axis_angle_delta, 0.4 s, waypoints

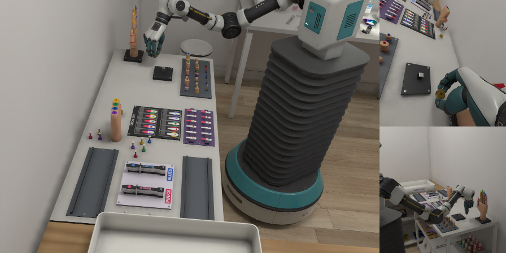R 599 -394 70, 1 0 -100, 89 46 1, 19, tips 16 29 124, 24 62 125, 6 62 125, -10 41 57, -22 40 52. Base. Camera 1303 910 854, -46 -63 -63, -85 51 11

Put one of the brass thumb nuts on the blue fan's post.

position: -2.5 1.6 1.2; rotation: 0.60 0.75 0.27 0.3; gripper: 0.4; thumb: 0.1 1.0 -0.3; index: -0.1 -0.6 -0.2; middle: 0.0 -0.5 -0.2; ring: -0.1 0.1 -0.1; little: 0.0 0.1 -0.1
base: 0.0 0.0 0.0
